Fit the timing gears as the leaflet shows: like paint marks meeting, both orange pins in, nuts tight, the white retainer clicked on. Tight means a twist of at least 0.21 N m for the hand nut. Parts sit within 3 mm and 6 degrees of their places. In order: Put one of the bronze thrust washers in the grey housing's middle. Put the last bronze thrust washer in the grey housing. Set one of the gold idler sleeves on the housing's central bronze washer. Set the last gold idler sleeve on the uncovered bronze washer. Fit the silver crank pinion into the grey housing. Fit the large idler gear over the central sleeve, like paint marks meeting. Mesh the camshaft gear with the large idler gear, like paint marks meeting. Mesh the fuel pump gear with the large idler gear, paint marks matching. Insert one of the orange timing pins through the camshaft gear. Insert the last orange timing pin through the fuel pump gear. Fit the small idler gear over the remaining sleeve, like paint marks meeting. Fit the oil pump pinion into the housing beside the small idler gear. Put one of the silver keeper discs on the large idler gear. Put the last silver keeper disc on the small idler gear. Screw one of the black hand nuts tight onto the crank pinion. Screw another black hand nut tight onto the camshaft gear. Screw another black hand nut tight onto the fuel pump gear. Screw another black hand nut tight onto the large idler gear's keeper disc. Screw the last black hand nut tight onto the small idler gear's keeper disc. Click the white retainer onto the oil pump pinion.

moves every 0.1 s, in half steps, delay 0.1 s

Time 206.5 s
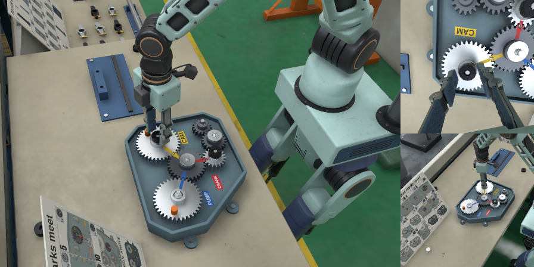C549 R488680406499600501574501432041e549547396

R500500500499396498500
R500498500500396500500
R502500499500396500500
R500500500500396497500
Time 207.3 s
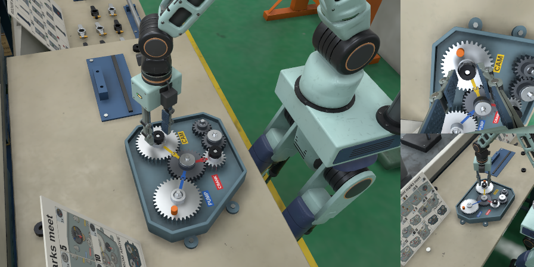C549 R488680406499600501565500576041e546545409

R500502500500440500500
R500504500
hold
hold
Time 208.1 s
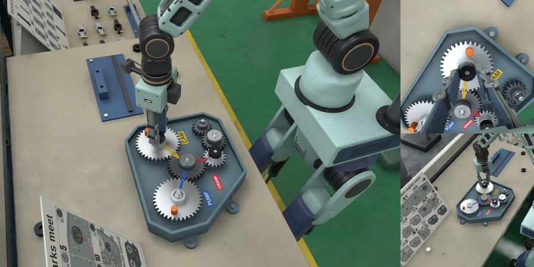C549 R488681406499600501533499594032e545545413

hold
hold
hold
hold
R500500500500544500500
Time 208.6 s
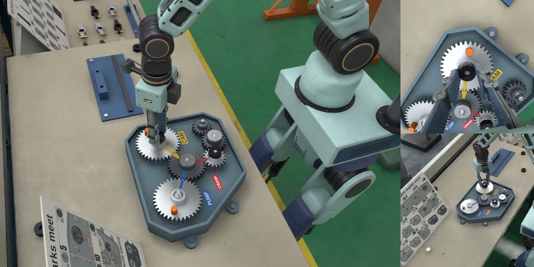C549 R488681406499600501533499594031e545545413

R500500500500586500500
R500500500500598503500e506502468
R500500500500600503500
R500500500500602503500
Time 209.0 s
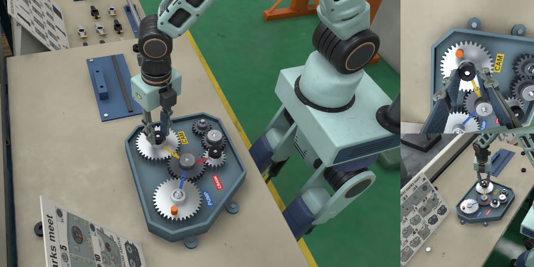C549 R488681406500600501581500559031e546545409

R500500500500600503500
R500500500500600503500
R500500500500600503500
R500500500501602504500e511508465
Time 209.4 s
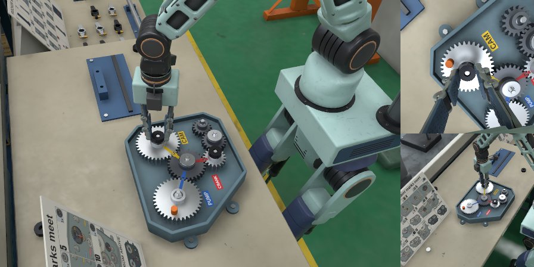C549 R488681406500600501599500486031e547546403

R500500500501600504500
R500500500502600503500
R500500500501596502500
R500500500502580503500
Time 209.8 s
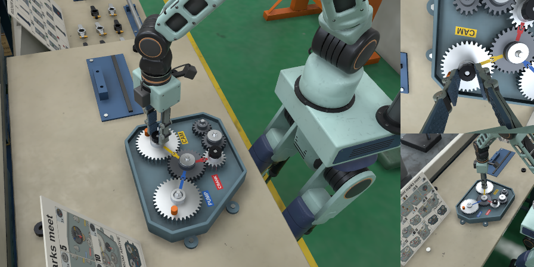C549 R488681406500600501561500421031e548548396

R500500500502562503500e509508471
R498500501501554502500
R498500501501552502500
R498500501501552502500
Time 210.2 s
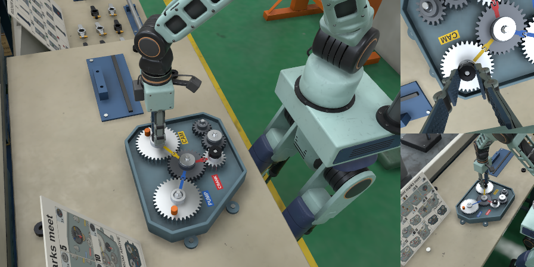C549 R488681406500600500519500402031e549550391

R498498501501550502500
R500498500501532502500
hold
R501498502500506500500
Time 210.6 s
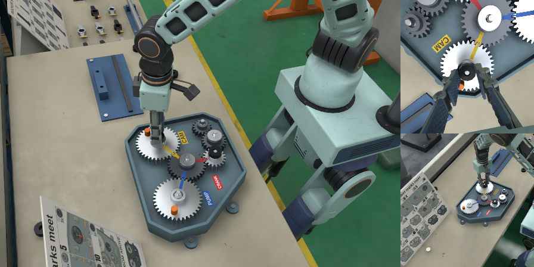C549 R488681406499600501492501400031e550551388

hold
R500498500500504500514
R500498500500504500510
R500500500
hold
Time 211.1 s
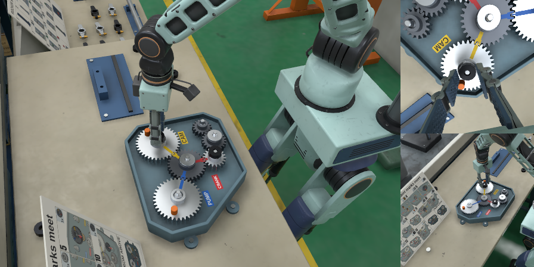C549 R488681406499600501491501400041e550551388

hold
hold
R499476506
R497456517500498500507e520484510
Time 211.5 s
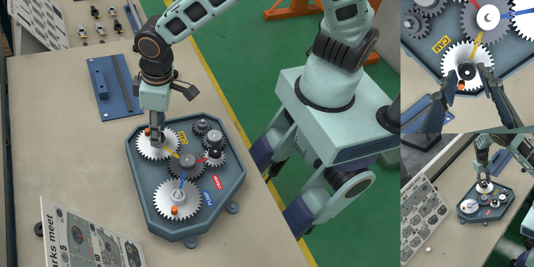C549 R488680406499600501490501401041e550551388

R490456550500492500500
R482470580500482500500
R478486598499474498500
R476496602499468498500
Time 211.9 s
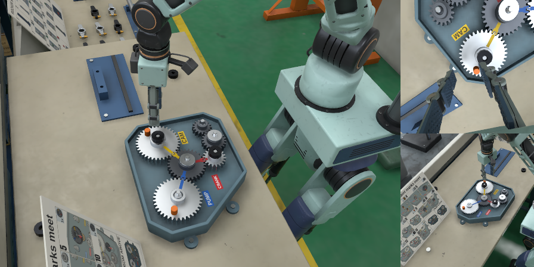C549 R485672419499600501500501400048e551547393

R476502602502466499500
R477502604502468499500e458512544
R477502604500468500500e457514546
R475504605500466500500e459516552
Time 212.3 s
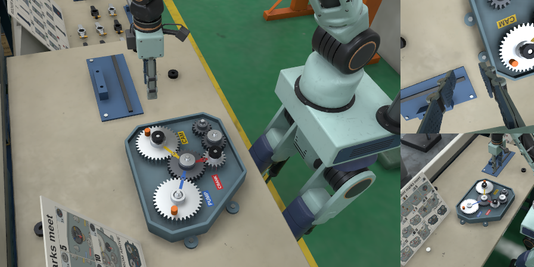C549 R480672442500600500524500403048e541549405

R475504605500466500500e460518557
R477502604500466500500e464520559
R476502602501466502500e465522560
R477504604501468502500e466526562
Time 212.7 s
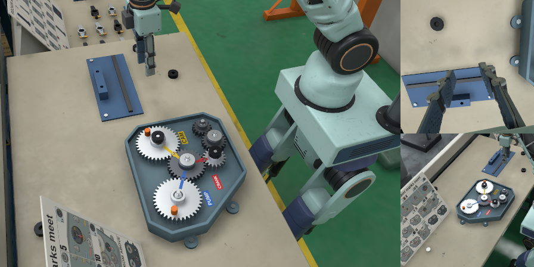C549 R475673466500600500549500413048e532553418

R477504604500468500500e467528564
R475502605500466500500e471532569
R475502605500466503500e473534572
R477504604500468503500
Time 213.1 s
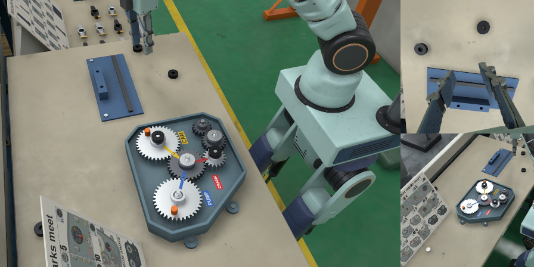C549 R470673489501600500569499428048e525560432

R476506602501466502500
R477516601501466502500
R480542584501468502500
R486566562501470502500
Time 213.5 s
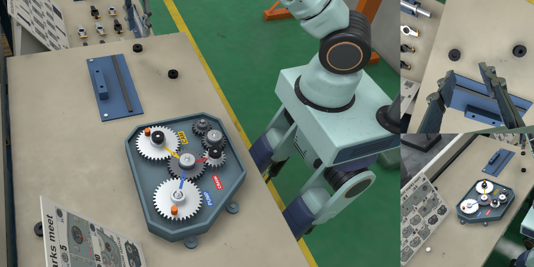C549 R465676511500600499585499448048e520570449

R490568534501476502500
R497554512501486502500
R500530500
hold
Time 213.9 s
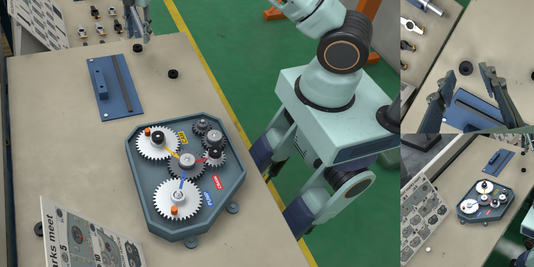C549 R464689518501600499592499462048e516581459

hold
hold
R495516496500504500500
R490532497500510500500e487524492
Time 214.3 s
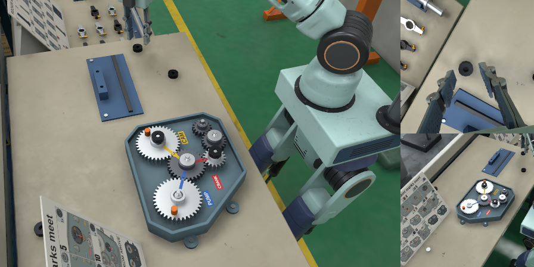C549 R464690517500600500592500461048e516581459

R493540498500510500500
R497536500500508500500
R500522500
hold
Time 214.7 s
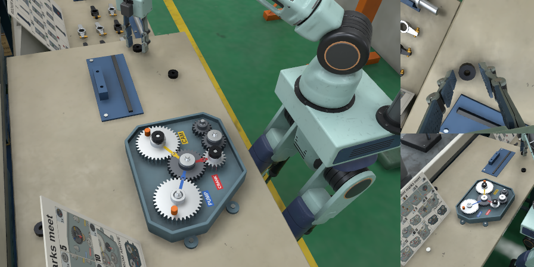C549 R463698517500600500589500455048e514586459

hold
hold
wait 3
R501498502
hold
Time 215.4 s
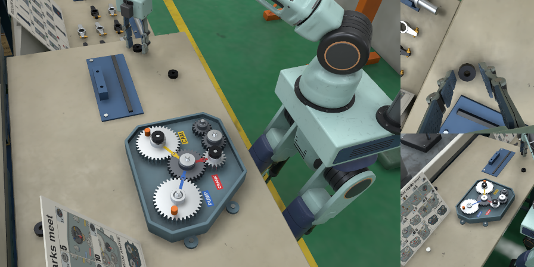C549 R463698517500600500589500455048e513587459

hold
hold
R500500500500500500470
hold
hold
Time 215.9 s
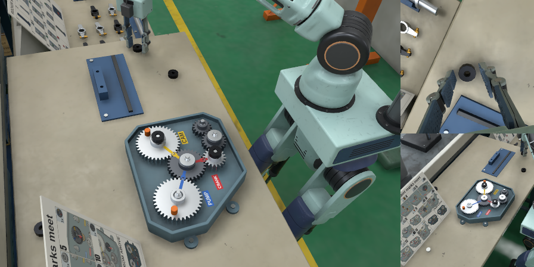C549 R463698517500600500589500455046e514586459

hold
hold
hold
hold
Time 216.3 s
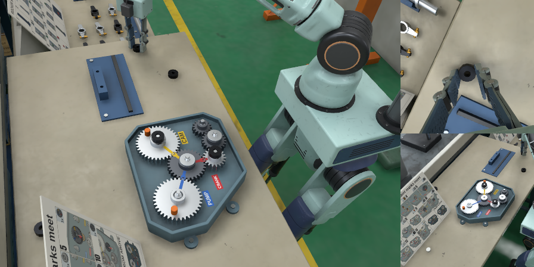C549 R463698517500600500589500455031e514586459

hold
R500474500
R500446500
R500422500
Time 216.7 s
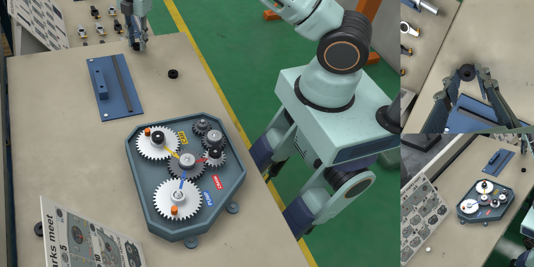C549 R463694517500600500589500455031e514585458

R500420500
R500446500
R499482498
hold
